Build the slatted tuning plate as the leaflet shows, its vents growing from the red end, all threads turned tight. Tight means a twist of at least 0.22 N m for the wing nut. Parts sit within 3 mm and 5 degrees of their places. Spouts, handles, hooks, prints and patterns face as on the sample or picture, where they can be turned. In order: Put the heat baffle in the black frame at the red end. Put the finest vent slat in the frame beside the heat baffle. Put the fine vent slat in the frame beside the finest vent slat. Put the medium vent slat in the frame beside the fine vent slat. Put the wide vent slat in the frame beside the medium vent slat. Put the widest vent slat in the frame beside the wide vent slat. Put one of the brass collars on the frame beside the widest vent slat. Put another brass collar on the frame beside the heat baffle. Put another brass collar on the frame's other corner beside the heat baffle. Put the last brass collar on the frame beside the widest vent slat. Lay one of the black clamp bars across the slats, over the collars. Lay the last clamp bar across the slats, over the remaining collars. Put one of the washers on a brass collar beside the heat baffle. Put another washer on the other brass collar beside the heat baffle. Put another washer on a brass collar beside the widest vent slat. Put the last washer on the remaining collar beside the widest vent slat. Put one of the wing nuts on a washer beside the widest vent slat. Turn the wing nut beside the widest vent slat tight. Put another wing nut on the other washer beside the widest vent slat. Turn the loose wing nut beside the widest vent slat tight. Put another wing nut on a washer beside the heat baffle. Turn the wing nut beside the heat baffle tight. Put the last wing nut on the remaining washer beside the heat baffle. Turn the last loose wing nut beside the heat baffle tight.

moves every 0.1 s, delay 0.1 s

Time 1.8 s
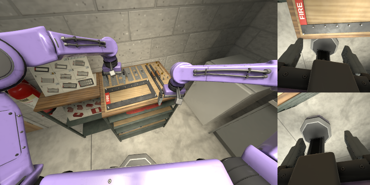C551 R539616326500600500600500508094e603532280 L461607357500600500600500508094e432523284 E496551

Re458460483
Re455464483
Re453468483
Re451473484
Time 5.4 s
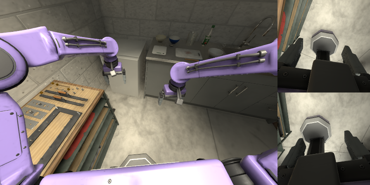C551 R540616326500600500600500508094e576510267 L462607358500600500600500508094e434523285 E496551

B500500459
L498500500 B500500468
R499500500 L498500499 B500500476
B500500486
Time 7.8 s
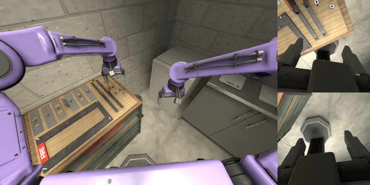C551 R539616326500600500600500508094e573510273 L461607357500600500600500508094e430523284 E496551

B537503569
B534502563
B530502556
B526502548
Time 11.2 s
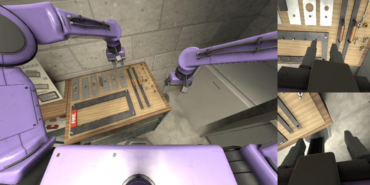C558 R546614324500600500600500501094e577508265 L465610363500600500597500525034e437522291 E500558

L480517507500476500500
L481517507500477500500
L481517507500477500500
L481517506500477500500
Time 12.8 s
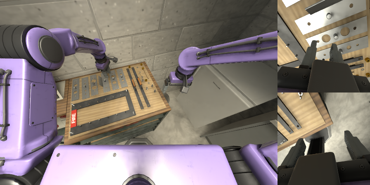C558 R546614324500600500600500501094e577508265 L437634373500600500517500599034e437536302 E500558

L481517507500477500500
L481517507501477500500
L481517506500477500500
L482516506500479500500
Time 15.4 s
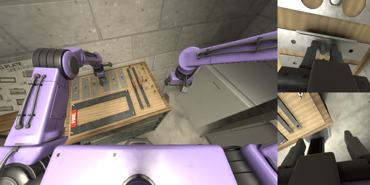C558 R546614324500600500600500501094e577508265 L425656377500600500468500595023e435552309 E500558

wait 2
L500498500
L500492500
L500484499
L497476491
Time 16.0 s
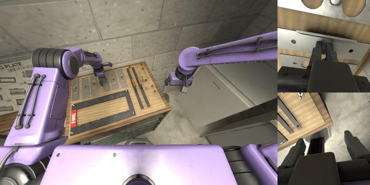C558 R546614324500600500600500501094e577508265 L425655377500600500468500595014e435551308 E500558

L493473478e494466486
L488477462
L484484450
L481492442
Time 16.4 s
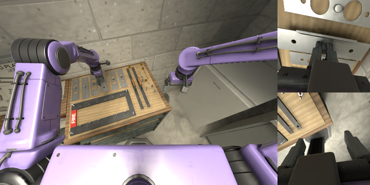C558 R546614324500600500600500501094e577508265 L423648369500600501468500595014e433538302 E500558

L479495440
L479496439
L480496439
L480497439
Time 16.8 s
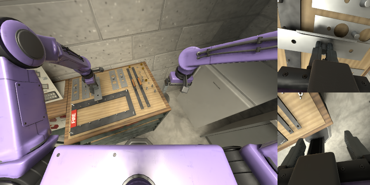C558 R546614324500600500600500501094e578508265 L416646348500600501468499595014e429526293 E500558

L480497440
L479497440
L480496440
L480496440
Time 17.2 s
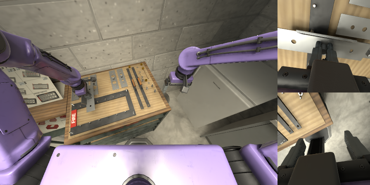C558 R546614324500600500600500501094e578508265 L408646327500600501468500595014e423518284 E500558

L481497442
L483498449
L486500457
L491504472
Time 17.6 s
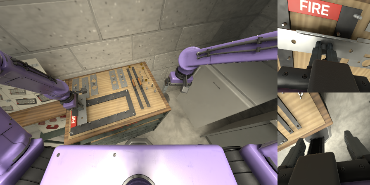C558 R546614324500600500600500501094e578508265 L402645307500600501468500595014e418513276 E500558

L495508485
L498507495
hold
hold
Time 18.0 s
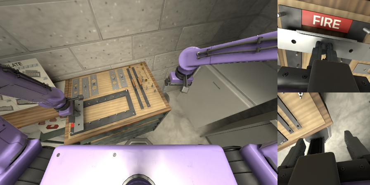C558 R546614324500600500600500501094e578508265 L400648302500600500468500595014e416514276 E500558

hold
hold
hold
L500501499
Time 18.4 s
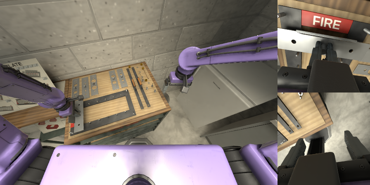C558 R546614324500600500600500501094e577508265 L400648302500600500468500595014e416514276 E500558

L500505499
L500507498
L500508499
L501508499
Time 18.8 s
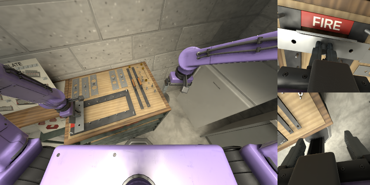C558 R546614324500600500600500501094e577508265 L400650301500600500468500595014e414516278 E500558

L501508500
L501508500
L500506500
L500504499
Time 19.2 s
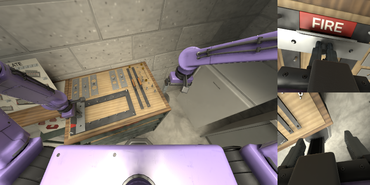C558 R546614324500600500600500501094e577508265 L400653301500600500468500595014e413518280 E500558

hold
hold
L500498500
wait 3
L501500499500500500514
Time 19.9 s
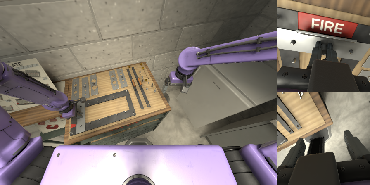C558 R546614324500600500600500501094e578508265 L400654301500600500468500595014e413519281 E500558

hold
hold
L500500500
hold
L500494500
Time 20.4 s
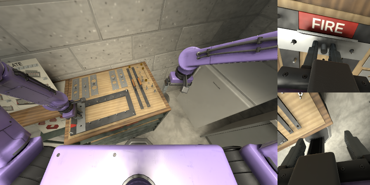C558 R546614324500600500600500501094e577508265 L400654301500600500468500595028e412519281 E500558

L500486500500501500506
L499476507
L497471518500503500500
L493475535500505500500
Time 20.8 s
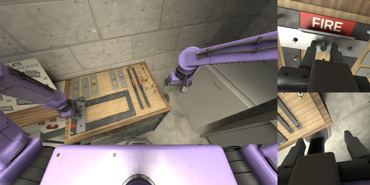C558 R546614324500600500600500501094e577508265 L400649303500600500469500595034e416515277 E500558

L490484550500508500500
L487494561500510500500
L487499565500510500500
L487500565500510500500
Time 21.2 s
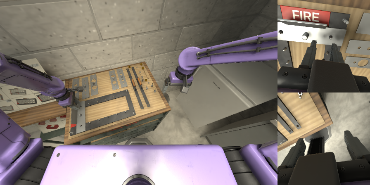C558 R546614324500600500600500501094e577508265 L396643320500600500478500598034e416518282 E500558

L487500564500510500500
L487499564501511500500e489529526
L487500564501510500500e488532525
L488500559501509500500
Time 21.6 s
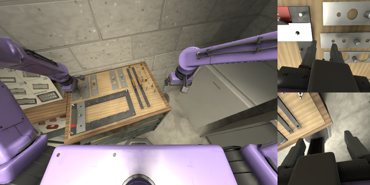C558 R546614324500600500600500501094e577508265 L391643343500600499491501600034e413528292 E500558

L489501551501508500500
L493503537501506500500
L496505523
L498505511
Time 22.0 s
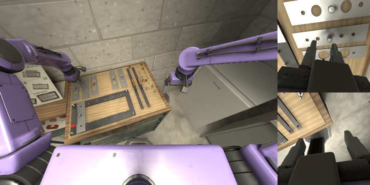C558 R546614324500600500600500501094e577508265 L388644360500600499500501600034e411538298 E500558

L499503504
hold
L500501499500501500500
hold
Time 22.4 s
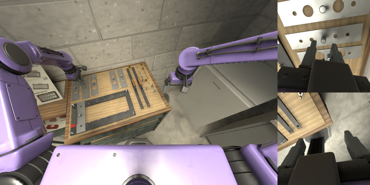C558 R546614324500600500600500501094e577508265 L388645362500600500500500600034e411540299 E500558

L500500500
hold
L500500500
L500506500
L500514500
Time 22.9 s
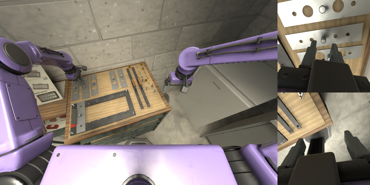C558 R546614324500600500600500501094e577508265 L388645362500600500501500600034e411540299 E500558

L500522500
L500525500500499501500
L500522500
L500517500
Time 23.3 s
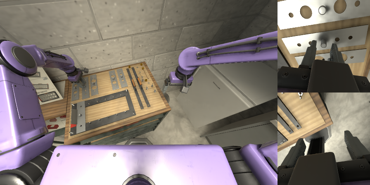C558 R546614324500600500600500501094e577508265 L388653362500600500501500600035e411545302 E500558

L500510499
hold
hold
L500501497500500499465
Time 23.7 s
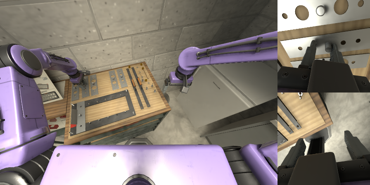C558 R546614324500600500600500501094e577508265 L388656362499600500500500600035e411546302 E500558

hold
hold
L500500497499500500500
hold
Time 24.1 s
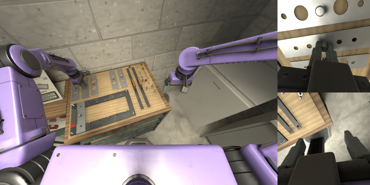C558 R546614324500600500600500501094e577508265 L388656362500600501500499600014e411546302 E500558

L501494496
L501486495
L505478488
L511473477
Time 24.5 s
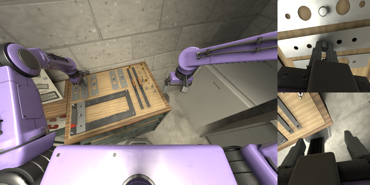C558 R546614324500600500600500501094e578508265 L388653360500600500500500600014e411543300 E500558

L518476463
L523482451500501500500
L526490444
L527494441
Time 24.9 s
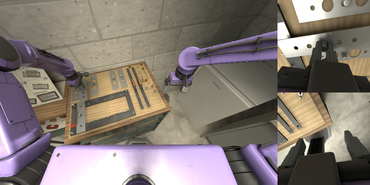C558 R546614324500600500600500501094e577508265 L395647346500600501501499600014e414529293 E500558

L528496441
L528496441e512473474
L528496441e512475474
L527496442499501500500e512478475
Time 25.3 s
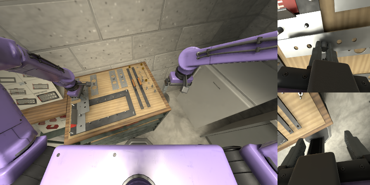C558 R546614324500600500600500501094e577508265 L405645325500600501501499600014e419518283 E500558

L524497448e512482479
L521499455e510487484
L515503468e506494492
L509508480e502500500
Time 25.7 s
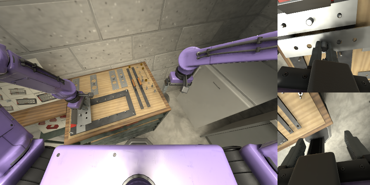C558 R546614324500600500600500501094e577508265 L413645309500600500502500600014e423513277 E500558

L504507491
hold
hold
L500499500
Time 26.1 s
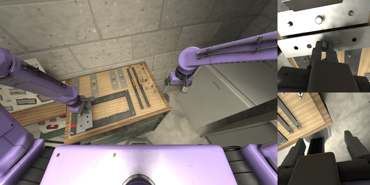C558 R546614324500600500600500501094e578508265 L414647306500600500502500600014e423514278 E500558

hold
hold
L502500500
L505502499
L506503499
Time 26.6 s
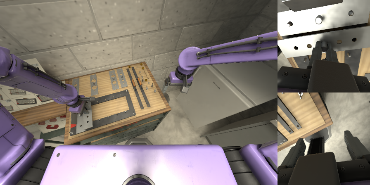C558 R546614324500600500600500501094e577508265 L414648306500600500502500600014e423514278 E500558

L504504499
L501505500
L500506500
L500508500
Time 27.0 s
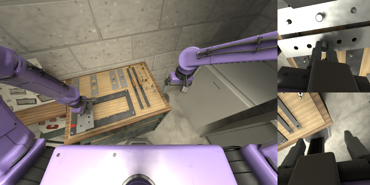C558 R546614324500600500600500501094e577508265 L415649306500600500502500600014e423515280 E500558

L500508500
L500509499
L500507499
L501505499
